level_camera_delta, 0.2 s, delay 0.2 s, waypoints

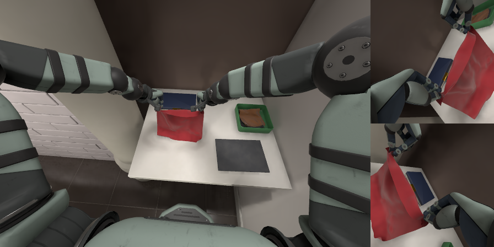R 70 471 416, 0 100 0, -25 0 97, 0, tips 14 35 104, 20 40 105, 5 37 104, -8 36 47. L -116 471 425, 0 100 0, -40 0 -92, 0, tips 12 -33 105, 21 -40 105, 5 -38 104, -8 -36 47. Base. Head 5 54. Camera 671, 0 81 58, 100 0 0

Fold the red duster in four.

R500498501500500500500t503529483i495485492m497487491r500499501 L500496502500501500501t504467482i492516492m499512492r500500500 B500500500 E498500
